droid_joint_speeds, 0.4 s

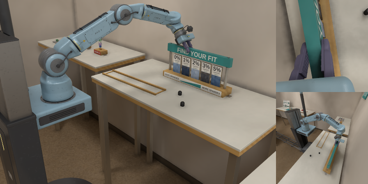R joints 8 58 -5 49 -61 82 -112, 733 -248 189, 0 -65 -76, -100 0 0, 21. Torso joints 576. Base. Camera -458 -1183 616, 60 68 -41, 75 -66 0

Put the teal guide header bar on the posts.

[0.00, -0.01, 0.00, 0.04, 0.00, -0.03, 0.03, 0.47, 0.000, 0.000, 0.000, 0.000]
